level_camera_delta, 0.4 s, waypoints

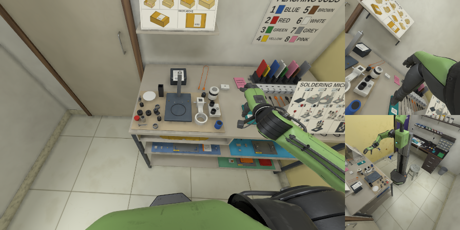R 311 463 397, 15 85 50, 1 -51 86, 96, tips 15 -12 123, 21 106 124, 4 106 125, -13 107 122. Base. Camera 734, 0 82 58, 100 0 0

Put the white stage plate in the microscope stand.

R500500500500500500500t500500500r500500500 B500500629
